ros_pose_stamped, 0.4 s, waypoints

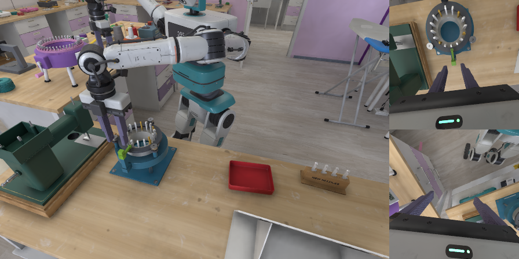R 375 -332 303, 0 0 -100, 0 100 0, 128. L 605 237 240, 0 0 -100, -53 85 0, 42. Base. Camera 744 759 685, -52 -57 -64, -75 66 2
right_pose: {position: {x: 0.3752, y: -0.3325, z: 0.3030}, orientation: {x: 0.000, y: 1.000, z: 0.000, w: 0.000}}
right_gripper: {position: 0.1280}
left_pose: {position: {x: 0.6050, y: 0.2373, z: 0.2398}, orientation: {x: 0.278, y: -0.961, z: 0.002, w: 0.000}}
left_gripper: {position: 0.0422}
base: {forward: 0.0000, left: 0.0000, turn_left: 0.000}

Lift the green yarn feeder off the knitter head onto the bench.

right_pose: {position: {x: 0.3752, y: -0.3325, z: 0.3029}, orientation: {x: 0.000, y: 1.000, z: 0.000, w: 0.000}}
left_pose: {position: {x: 0.6048, y: 0.2346, z: 0.1768}, orientation: {x: 0.277, y: -0.961, z: 0.002, w: -0.001}}
